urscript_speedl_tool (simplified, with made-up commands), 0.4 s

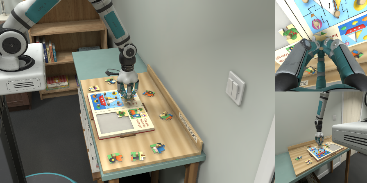R -39 825 1295, 0 100 0, 89 0 46, 6, tips 0 -10 146, 11 -3 146, 7 9 146, -6 9 147, -10 -3 146. Base. Camera 911, 1 53 85, 100 -1 0

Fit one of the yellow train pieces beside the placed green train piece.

speedl(in_tool([-0.196, -0.111, 0.001, 0.00, 0.00, 1.60]), a=5)
rq_move(241)
set_thumb([0.000, 0.000, 0.000])
set_index([0.000, 0.000, 0.000])
set_middle([0.000, 0.000, 0.000])
set_ring([0.000, 0.000, 0.000])
set_little([0.000, 0.000, 0.000])
set_base([0.000, 0.000, 0.000])
